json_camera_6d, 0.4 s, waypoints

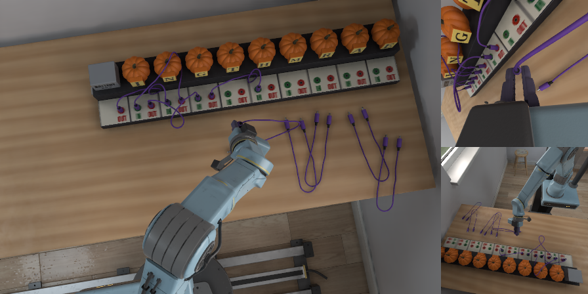R 43 -57 1119, -15 -55 82, 84 37 40, 11. Base. Camera 1200, 0 -15 -99
{"arm": {"position": [0.043, -0.057, 1.119], "rotation": [0.519, -0.752, -0.407, 0.842, 0.367, 0.396], "gripper": 0.011}, "base": [0.000, 0.000, 0.000]}

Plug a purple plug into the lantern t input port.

{"arm": {"position": [0.028, -0.083, 1.131], "rotation": [-0.014, -0.838, -0.546, 0.992, -0.078, 0.095], "gripper": 0.000}, "base": [0.000, 0.000, 0.000]}
